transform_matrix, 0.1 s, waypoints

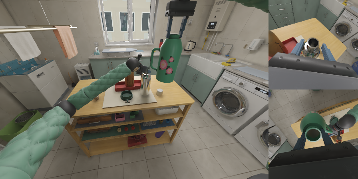R 638 -285 533, 0 0 -100, 9 100 0, 51. L 833 -210 262, 61 -61 -51, -70 -71 0, 60. Base. Head -8 35. Camera 151 -16 572, 81 -11 -58, -14 -99 0
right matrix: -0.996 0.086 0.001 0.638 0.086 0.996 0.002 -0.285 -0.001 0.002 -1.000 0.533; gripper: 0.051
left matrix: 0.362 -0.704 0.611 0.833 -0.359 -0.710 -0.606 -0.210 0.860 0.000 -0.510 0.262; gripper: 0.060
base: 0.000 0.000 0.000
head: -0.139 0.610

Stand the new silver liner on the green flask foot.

right matrix: -0.996 0.086 0.002 0.638 0.086 0.996 0.002 -0.284 -0.002 0.002 -1.000 0.533; gripper: 0.042
left matrix: 0.361 -0.699 0.617 0.841 -0.356 -0.715 -0.602 -0.216 0.862 -0.002 -0.507 0.255
base: 0.000 0.000 -0.001
